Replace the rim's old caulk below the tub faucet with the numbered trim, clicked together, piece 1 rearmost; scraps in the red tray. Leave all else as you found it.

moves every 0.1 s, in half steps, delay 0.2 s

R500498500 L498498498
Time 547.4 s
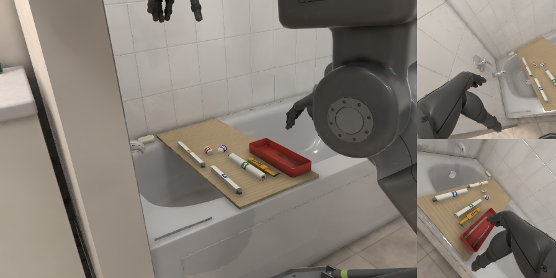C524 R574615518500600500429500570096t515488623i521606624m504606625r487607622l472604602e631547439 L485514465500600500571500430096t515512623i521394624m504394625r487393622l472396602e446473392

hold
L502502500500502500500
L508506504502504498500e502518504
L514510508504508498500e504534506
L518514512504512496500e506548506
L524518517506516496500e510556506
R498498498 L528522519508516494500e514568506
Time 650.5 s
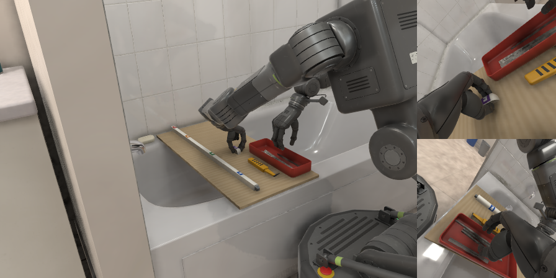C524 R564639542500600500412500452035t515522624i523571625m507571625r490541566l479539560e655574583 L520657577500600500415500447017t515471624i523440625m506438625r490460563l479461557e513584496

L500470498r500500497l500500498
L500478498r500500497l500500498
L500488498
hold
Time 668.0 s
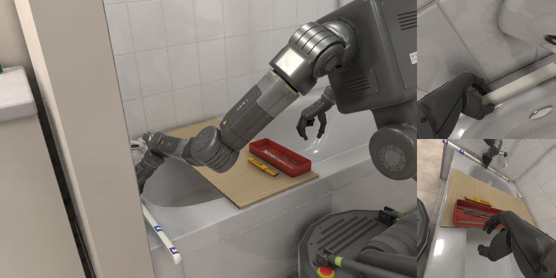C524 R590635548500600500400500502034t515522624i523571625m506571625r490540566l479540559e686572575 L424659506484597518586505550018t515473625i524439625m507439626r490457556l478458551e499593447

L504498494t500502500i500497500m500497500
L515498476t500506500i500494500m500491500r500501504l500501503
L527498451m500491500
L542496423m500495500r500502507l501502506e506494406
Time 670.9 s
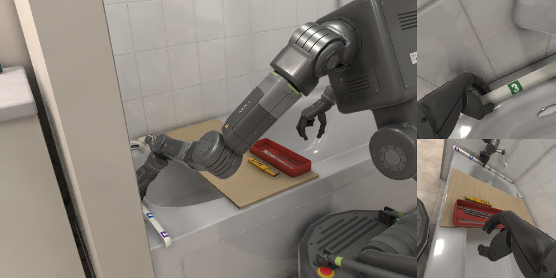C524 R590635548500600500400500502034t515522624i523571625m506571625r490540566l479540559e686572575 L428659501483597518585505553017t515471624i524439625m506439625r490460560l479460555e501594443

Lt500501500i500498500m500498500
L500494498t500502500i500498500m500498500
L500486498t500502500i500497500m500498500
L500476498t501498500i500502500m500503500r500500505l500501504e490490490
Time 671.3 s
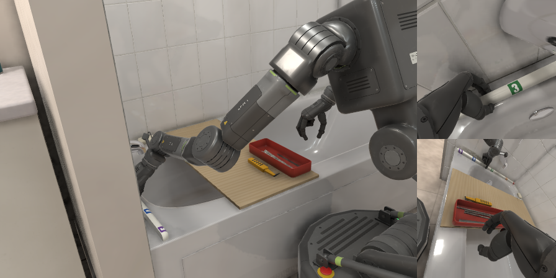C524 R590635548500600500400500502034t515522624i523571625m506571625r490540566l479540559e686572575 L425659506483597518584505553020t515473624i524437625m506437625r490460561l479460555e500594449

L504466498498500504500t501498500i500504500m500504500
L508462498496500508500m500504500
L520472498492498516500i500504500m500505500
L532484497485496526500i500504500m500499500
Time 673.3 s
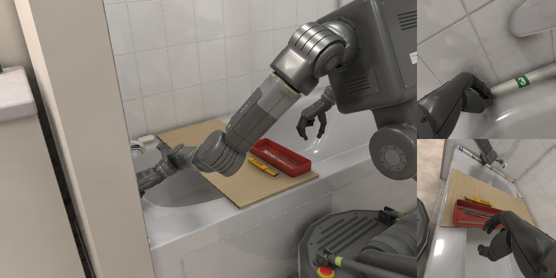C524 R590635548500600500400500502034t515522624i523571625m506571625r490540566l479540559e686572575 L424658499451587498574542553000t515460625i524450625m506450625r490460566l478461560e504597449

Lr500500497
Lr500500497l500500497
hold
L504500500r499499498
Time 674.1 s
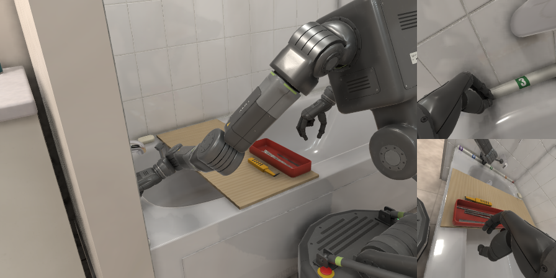C524 R590635548500600500400500502034t515522624i523571625m506571625r490540566l479540559e686572575 L423658498451587498574542553000t515460625i523451625m506452624r490459561l479461555e503597449

L582458512504512488500t500510501i501488502m501486502r500500502l500500502
L574448496506514484500t500522500i502476501m501476501r500499503l501502503e492484428
L570440487508516480500t500525500i500474500m500474500r500499503e486474422
L568438485508518480500i499481498r500500502l501501503e484470424
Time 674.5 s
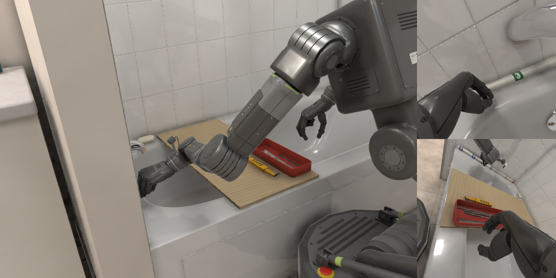C524 R590635548500600500400500502034t515522624i523571625m506571625r490540566l479540559e686572575 L434655502453588500576540551000t515460624i524450625m506449624r490459561l478460555e505598443

L568438483508518480500r500500502e488468428
L566438483508518480500r500501501e487466436
L562438483508516480500i500499500r500501501e487462442
L554450487506514482500r500501501
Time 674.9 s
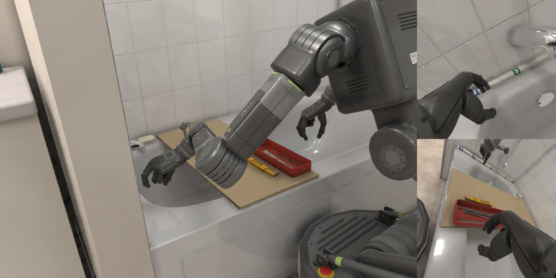C524 R590635548500600500400500502034t515522624i523571625m506571625r490540566l479540559e686572575 L450643500466593511586527543048t515485624i524422625m506421625r490459564l479462559e502593429

L538464491504510488500
L524478495504506492500
hold
hold
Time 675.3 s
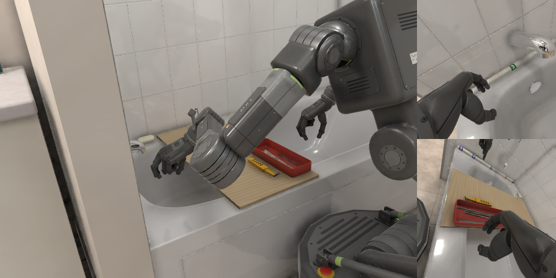C524 R590635548500600500400500502034t515522624i523571625m506571625r490540566l479540559e686572575 L460634498477596517592515536050t515486624i524420625m506421625r490460566l479461559e500587420

L500496500
hold
hold
hold
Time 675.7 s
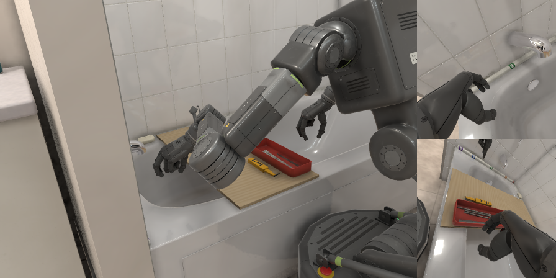C524 R590635548500600500400500502034t515522624i523571625m506571625r490540566l479540559e686572575 L462633498479596519593513535050t515486624i524420625m506421625r490460566l479461559e500586418

hold
hold
hold
hold
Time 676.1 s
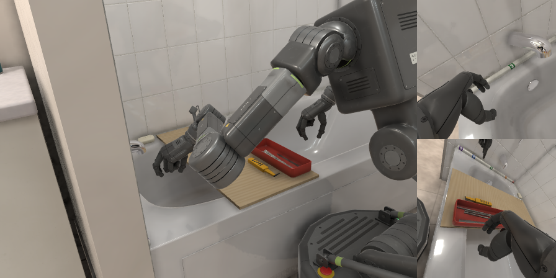C524 R590635548500600500400500502034t515522624i523571625m506571625r490540566l479540559e686572575 L462633498479596519593513535050t515486624i524420625m506421625r490460566l479461559e500586418

hold
hold
hold
hold
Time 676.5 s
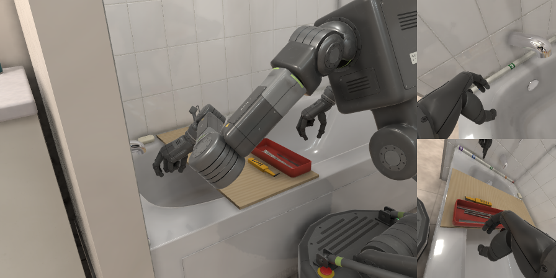C524 R590635548500600500400500502034t515522624i523571625m506571625r490540566l479540559e686572575 L462633498479596519593513535050t515486624i524420625m506421625r490460566l479461559e500586418

done
